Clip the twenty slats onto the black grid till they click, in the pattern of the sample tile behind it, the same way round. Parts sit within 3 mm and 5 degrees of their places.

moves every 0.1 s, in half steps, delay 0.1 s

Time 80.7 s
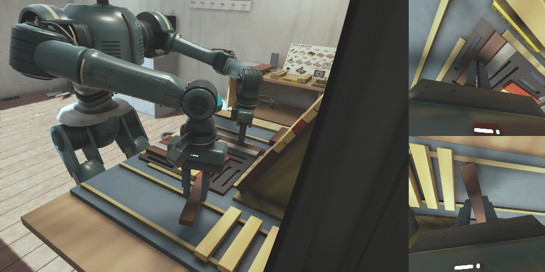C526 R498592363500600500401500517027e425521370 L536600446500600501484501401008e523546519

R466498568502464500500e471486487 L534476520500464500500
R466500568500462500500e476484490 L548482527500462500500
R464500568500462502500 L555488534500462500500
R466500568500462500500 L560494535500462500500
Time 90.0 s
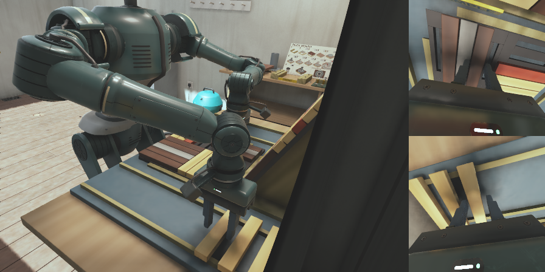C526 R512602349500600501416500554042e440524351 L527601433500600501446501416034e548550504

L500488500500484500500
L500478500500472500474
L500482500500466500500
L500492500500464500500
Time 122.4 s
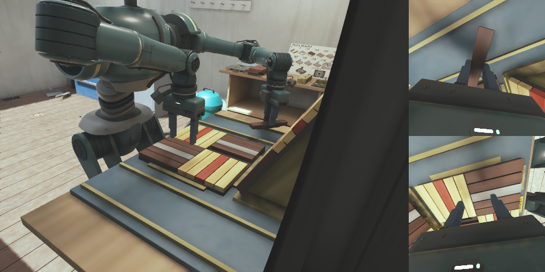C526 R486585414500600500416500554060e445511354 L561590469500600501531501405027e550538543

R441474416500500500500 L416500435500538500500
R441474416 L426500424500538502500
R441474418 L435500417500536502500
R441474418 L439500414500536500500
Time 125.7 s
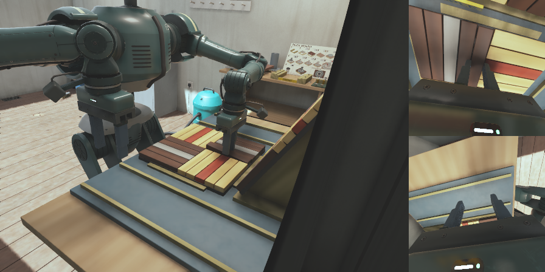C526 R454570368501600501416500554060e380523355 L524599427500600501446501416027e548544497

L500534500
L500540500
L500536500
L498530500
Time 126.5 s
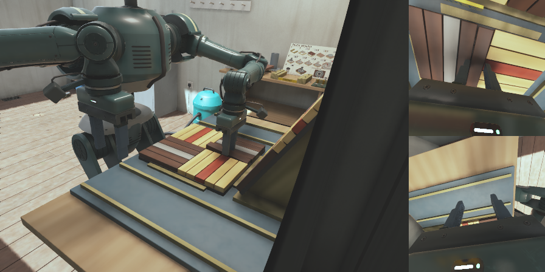C526 R454570368501600501416500554060e380523355 L523598427501600500446501416037e548544497

L473450538
L463442554
L456434559
L456430559e510462520
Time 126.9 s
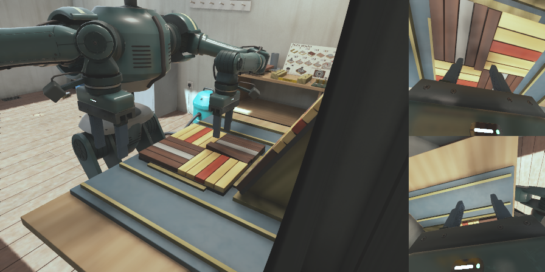C526 R454570368501600501416500554060e380523355 L517586437501600500446500416060e551539501

L456428559e512438522
L458428559e507432517
Re500500500 L460434557e505430517
L465444550e501436518
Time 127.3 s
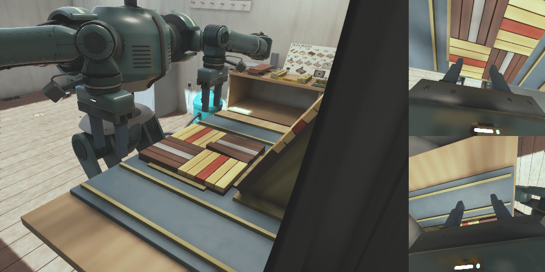C526 R454570368501600501416500554060e380523355 L507570449501600500446500416060e553528506

L476462535
L485476519502502502500
L493490507
hold
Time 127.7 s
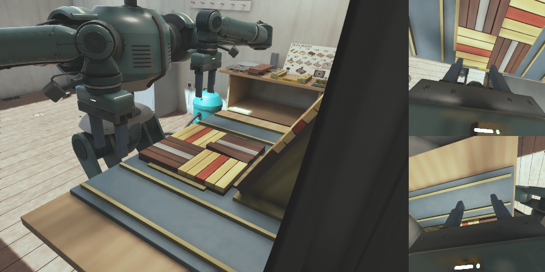C526 R454570368501600501416500554060e380523355 L503562456500600501445501416060e553519509

L500500500
hold
L500502498500500500460
L500516492500498500460
L501534485500498500460
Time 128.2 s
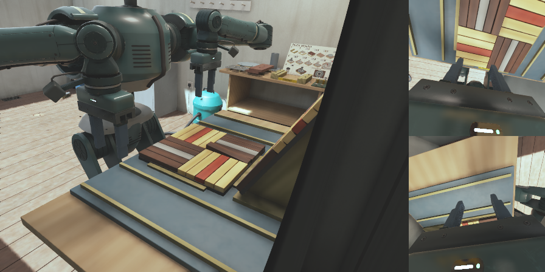C526 R454570368501600501416500554060e380523355 L503562456500600501445501416055e553519509

L501560473500500500462
L503582463
L504592456
L502592457
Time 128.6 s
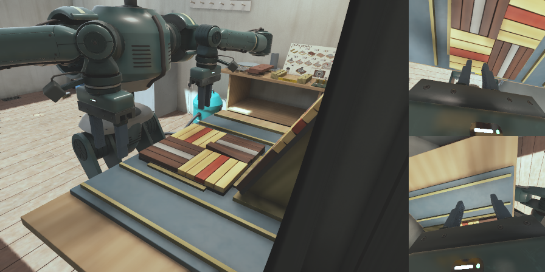C526 R454570368501600501416500554060e380523355 L503575450500600501446501416019e553526505

L501582461
L502568467
L502550477
L501534485
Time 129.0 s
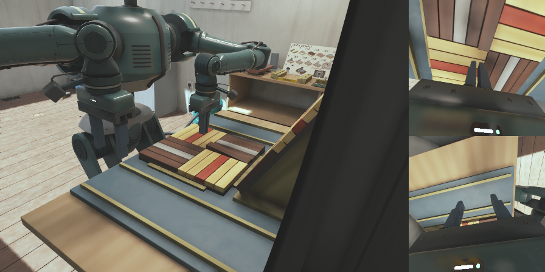C526 R454570368501600501416500554060e380523355 L503593442500600502446501416006e550536499

L501518494
hold
hold
hold
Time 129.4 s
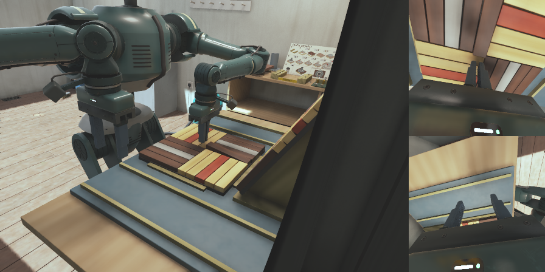C526 R454570368501600501416500554060e380523355 L503598440500600501446501416006e550538498

L506508497
L511516494
L511514494
L509506494
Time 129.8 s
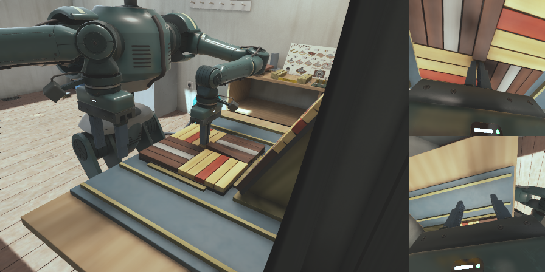C526 R454570368501600501416500554060e380523355 L505600439500600501446501416006e550539498

L505502495
L505500495
L505500495
hold
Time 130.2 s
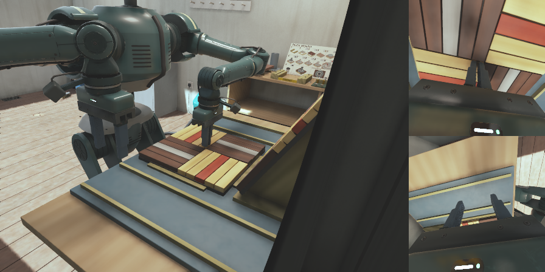C526 R454570368501600501416500554060e380523355 L506600438500600501446501416006e550539498

L502500500
L500498500
L498494502
L496490503
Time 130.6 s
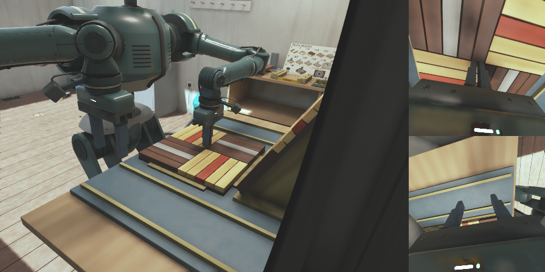C526 R454570368501600501416500554060e380523355 L507600438500600501446501416006e550539498

L506484497
L518480488
L540484474
L558492462
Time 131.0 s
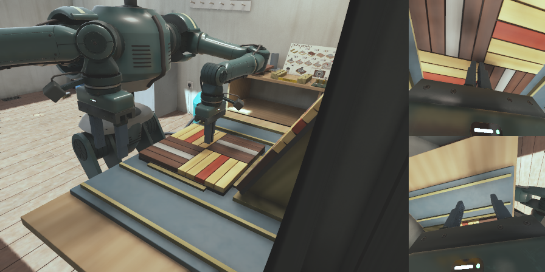C526 R454570368501600501416500554060e380523355 L509596436500600501446501416006e550537498

L562498460
L556500463498500500500
L540500474
L524502485
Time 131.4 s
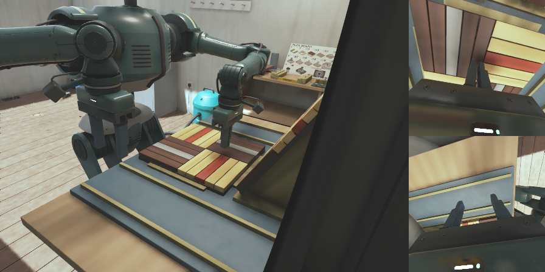C526 R454570368501600501416500554060e380523355 L522596428500600501446501416006e550536497

L509502492
L502502498
hold
hold
L500512500
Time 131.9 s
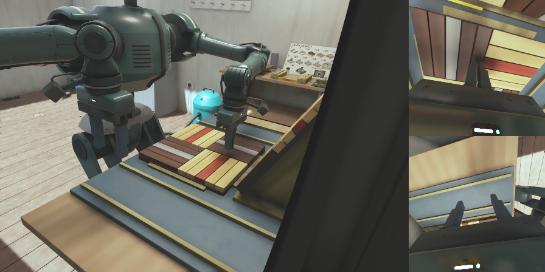C526 R454570368501600501416500554060e380523355 L524596427500600500446501416006e550536497

L500524500
L500530500502500500500
L500528500
L500526500
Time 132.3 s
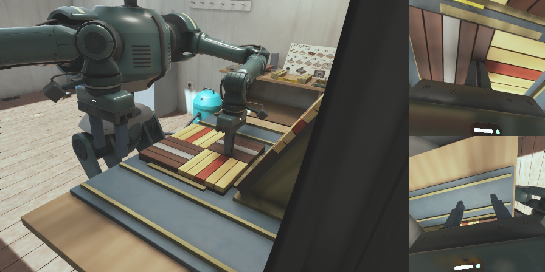C526 R454570368501600501416500554060e380523355 L524600427500600501446501416006e549538496

L500532500
L500534502
R504502497 L500530502
L500504502
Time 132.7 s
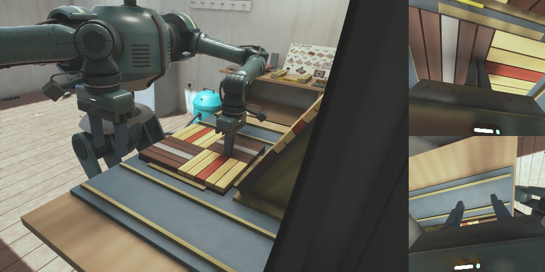C526 R454570369501600500416501554060e380523355 L524601427501600500446501416005e549538496

L498476502500500500540
L491458508500500500540
L481452516500500500540
L467456529500500500540
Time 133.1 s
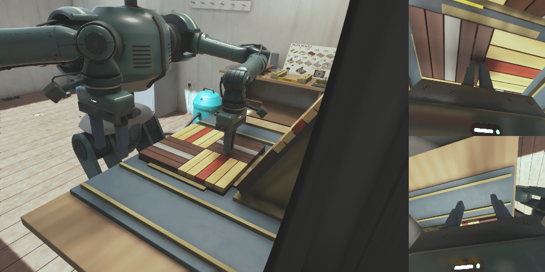C526 R454570368501600501416500554060e380523355 L523597428501600501446501416015e550536497

L455450539500500500540
L446440547500500500537
L442434550
L442432550
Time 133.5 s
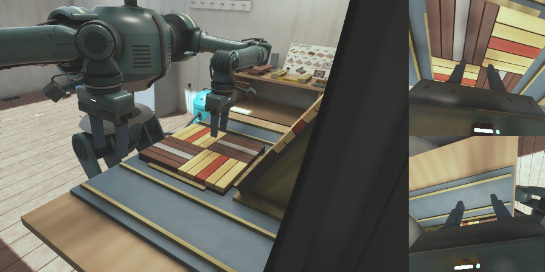C526 R454570368501600501416500554060e380523355 L514585436501600500446501416051e551531500

L442432548
L449440542
L458452537e497462496
L472468524e497472496
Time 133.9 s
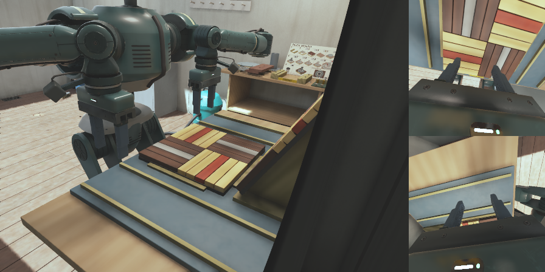C526 R454570368501600501416500554060e380523355 L502571446501600500446501416070e551524500

L484480513
L493492505
hold
hold
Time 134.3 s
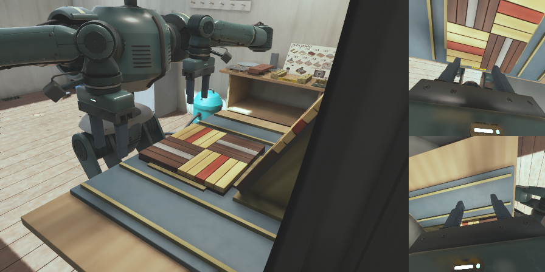C526 R454570368501600501416500554060e380523355 L497566449501600501446501416070e551520500

hold
hold
hold
hold
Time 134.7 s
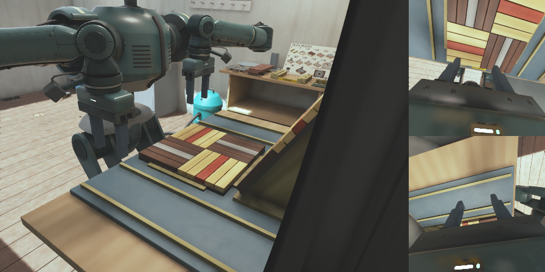C526 R454570368501600501416500554060e380523355 L497566449500600501446501416070e551520500

hold
hold
hold
hold
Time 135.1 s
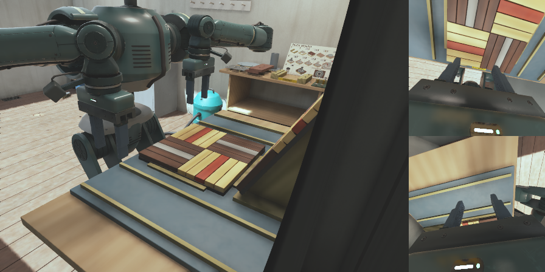C526 R454570368501600501416500554060e380523355 L497566449500600501446501416070e551520500

done
